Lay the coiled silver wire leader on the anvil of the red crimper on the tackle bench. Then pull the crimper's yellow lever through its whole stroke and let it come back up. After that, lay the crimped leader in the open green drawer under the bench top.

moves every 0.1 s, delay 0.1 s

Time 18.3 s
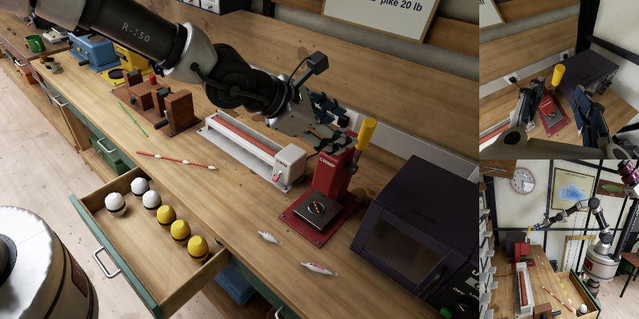C542 R542586365579556526512527404061e426506327

R490556512492493500500
R490555512493492500504
R490555513493492500500
R491555512493492500505
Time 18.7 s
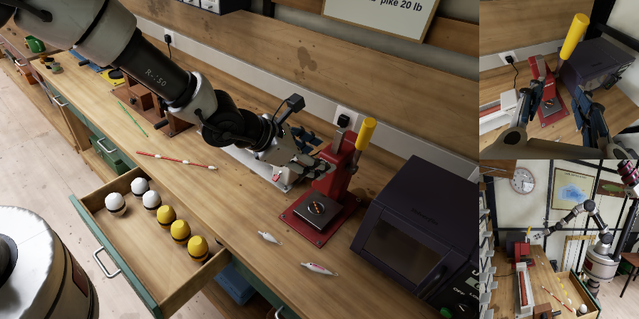C542 R538608370576558528523516404061e434513332

R491555512493492500500
R491555512493492500500
R496555513493493500500
R503554513494494500500
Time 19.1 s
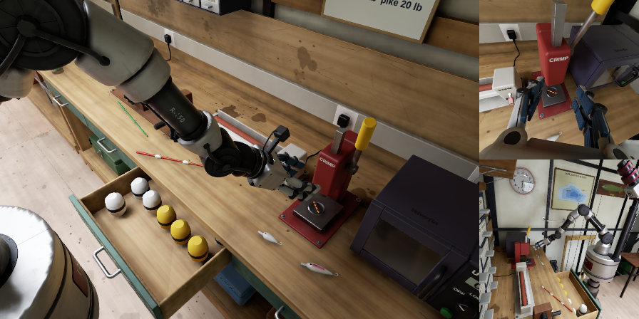C542 R534631375573561530534506406066e444525338

R512549513496496500500
R517543512498498500500
R517529510
R512518507
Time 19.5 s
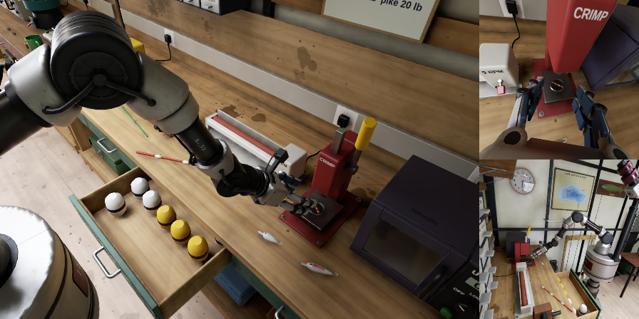C542 R537650380571563531539500408066e453542344

R508508504
R504504501
R502501500
R501500500
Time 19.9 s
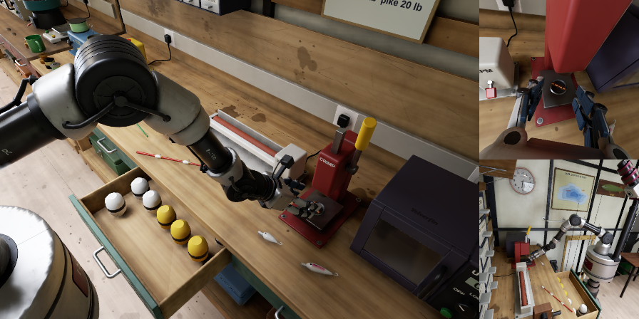C542 R542657382571563531539500408066e455548345

hold
hold
R508504503
R516508507
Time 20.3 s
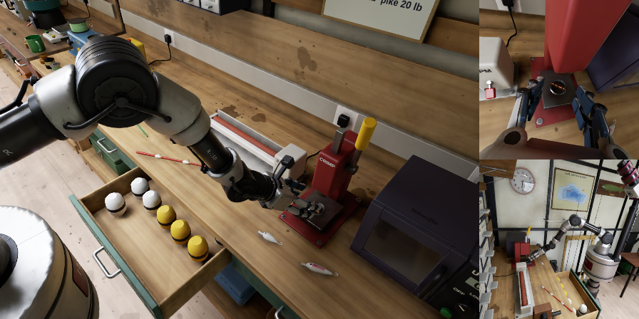C542 R543658383571563531539500408066e455548345

R522513510
R523513510
R519512508
R514510506
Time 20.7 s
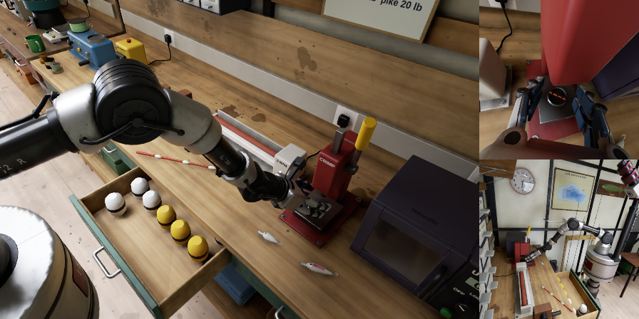C542 R551663386571563531539500408066e458557346

R508510504
R505508503
R503505501
R501502500
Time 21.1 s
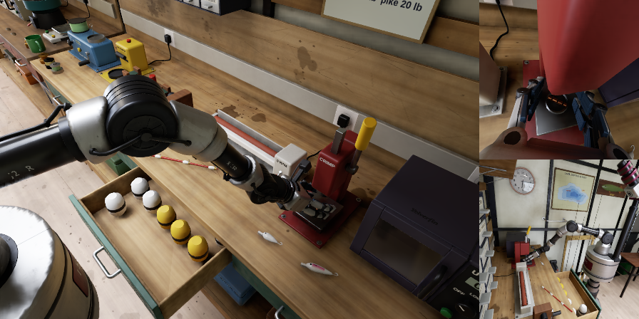C542 R555666388571563531539500408066e459564347

hold
R500499500500499500476
hold
R500500500
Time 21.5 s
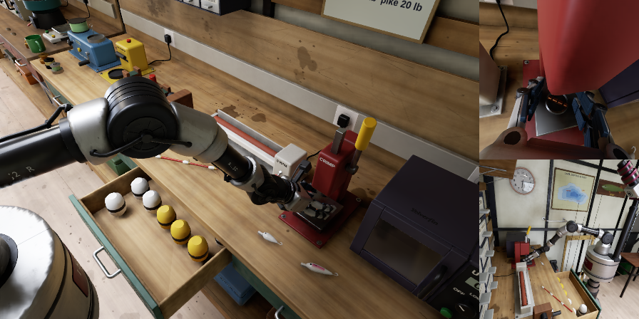C542 R555666388571563531540500408066e460564347

hold
hold
hold
hold
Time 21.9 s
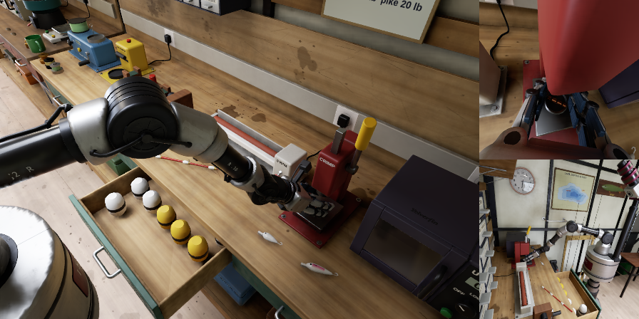C542 R555666388571563531540500408047e460564346

hold
R494493497
R486487494
R474483489
R464485484
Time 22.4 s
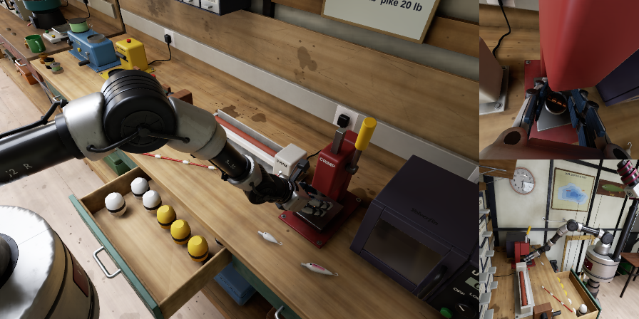C542 R552664387571563531540500408047e459560346

R455485481500502500500
R450486479499504501500
R448491481499509502500
R449497482499514503500
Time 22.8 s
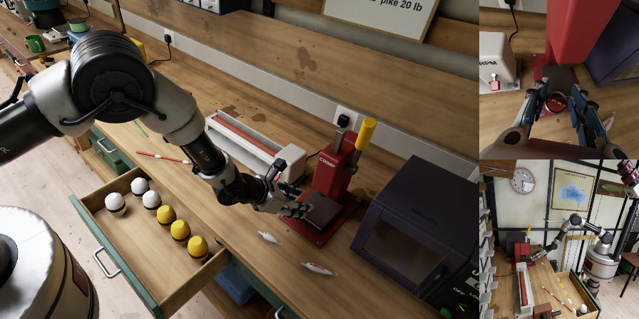C542 R535657380572563529538500407047e454544345

R453502485499518503500
R457505487499520503500
R459507488499520504500
R459507488499521504500
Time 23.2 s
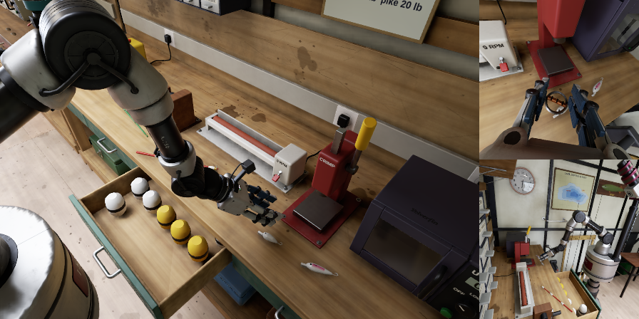C542 R515657373574566512516501401047e446537352

R459507489499521504500
R459507489500521504500
R458507489500521504500
R457508488500521504500
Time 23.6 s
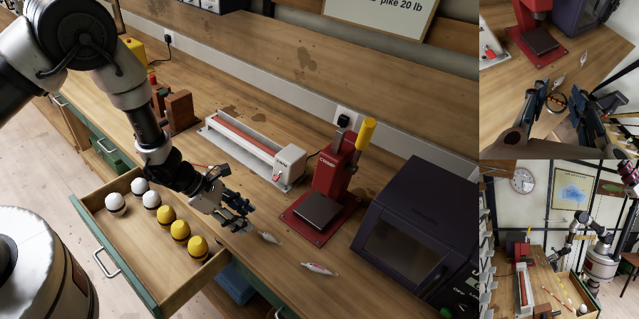C542 R498660368571570491487500401047e438535361

R454512488501520504500
R451517488501520504500
R449523487501518504500
R449528487502516503500
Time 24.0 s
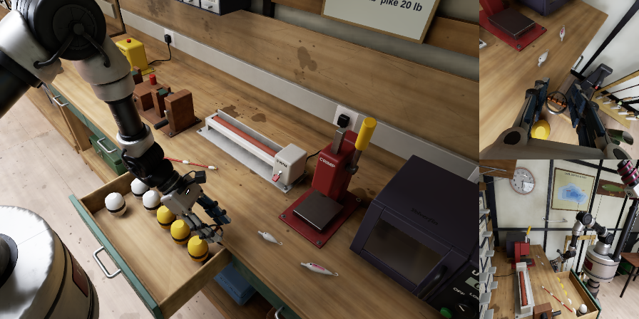C542 R480664363562574473460500408047e430536370

R450532487502513503500
R453534488501511503500
R458540490501509503500
R465545492501507502500
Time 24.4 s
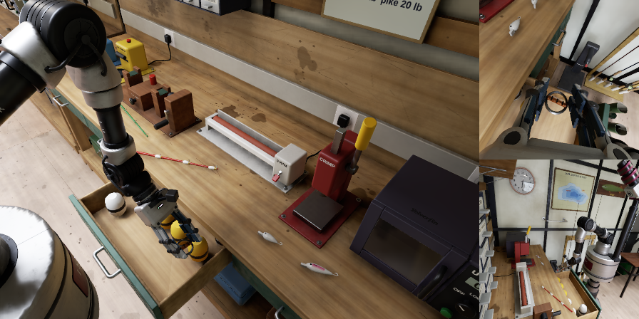C542 R459676358553577463443500418047e424545380

R476551494501505502500
R486555496
R495552499
R498545500501500500500
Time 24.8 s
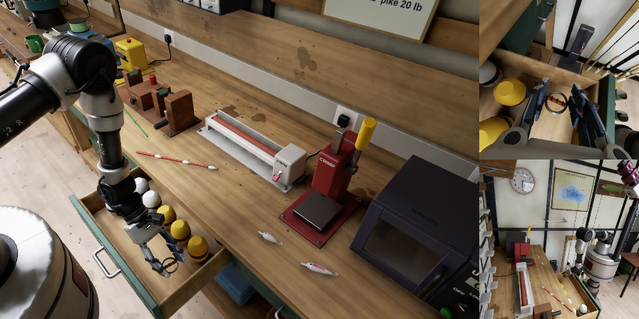C542 R449697356548578460437499423047e422566389

R500533501
R500523500
R500516501
R499512500
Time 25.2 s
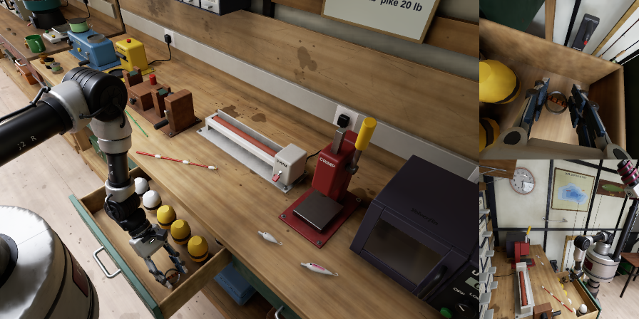C542 R448712356549578460436500423047e422581390

R500507501
hold
hold
hold
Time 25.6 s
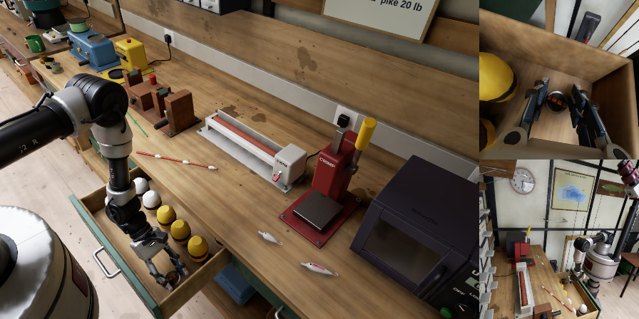C542 R448715356549578460437500423047e421584390

R500500500500500500500
hold
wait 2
R500500500500500500511
hold
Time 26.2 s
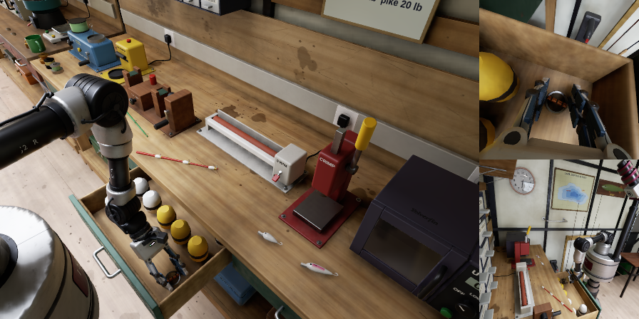C542 R448715356549578460437500423047e421584390

hold
hold
R501496500
R501488500500500501500
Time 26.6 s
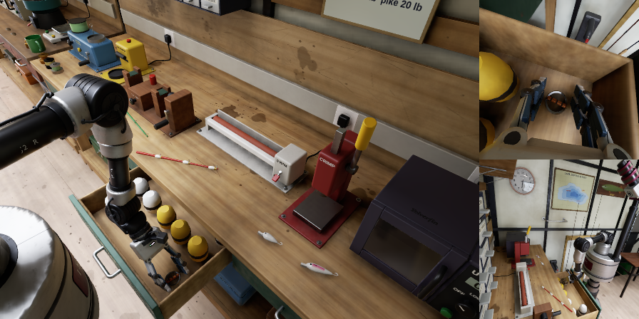C542 R448715356549578460437500423058e421584390

R500478499
R499469499
R500461500
R500454500
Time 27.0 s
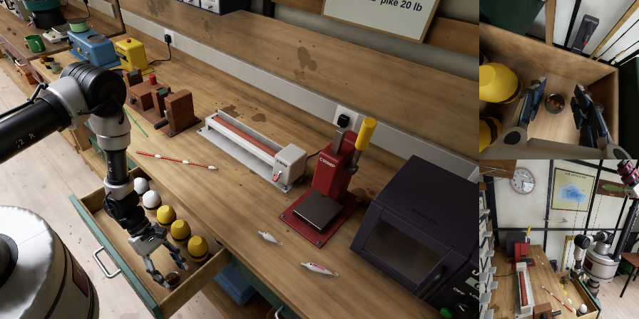C542 R448707356548578460437500423058e422575390

R500451500
R500453499
R500459500500500500522
R500469499
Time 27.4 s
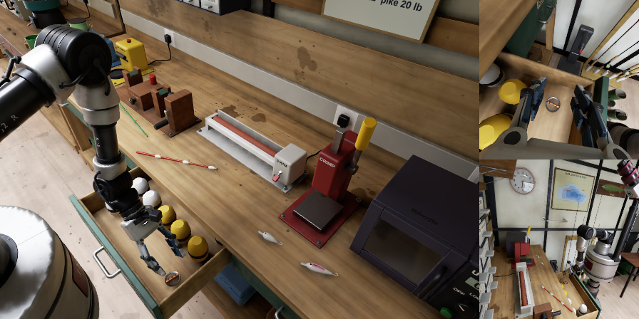C542 R448687356548578461437500422058e420555387

R500479500
R501490500
hold
hold
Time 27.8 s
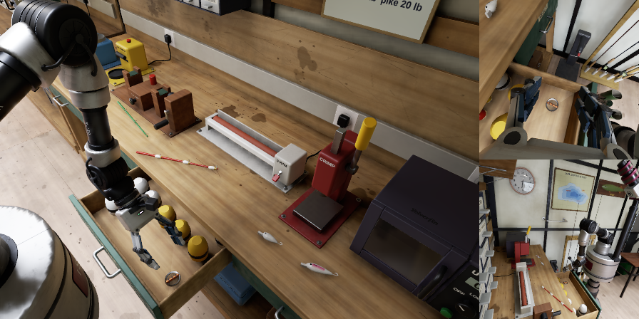C542 R448678356548579461437500422080e419545384

hold
hold
hold
hold
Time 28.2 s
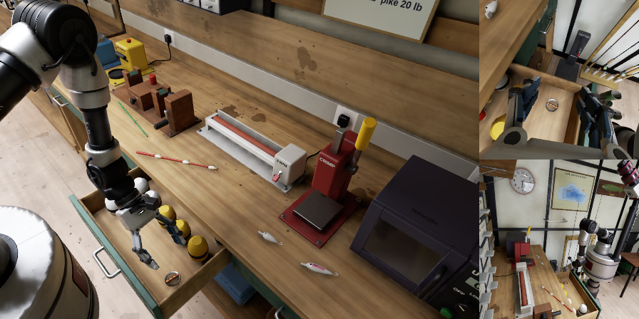C542 R448678356548578461437500423080e419546384

hold
hold
hold
hold
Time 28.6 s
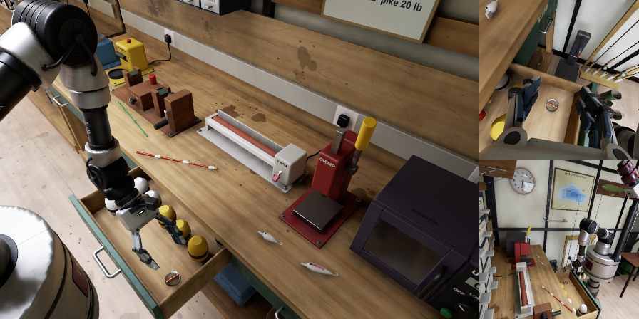C542 R448678356548578461437500423080e419546384

done
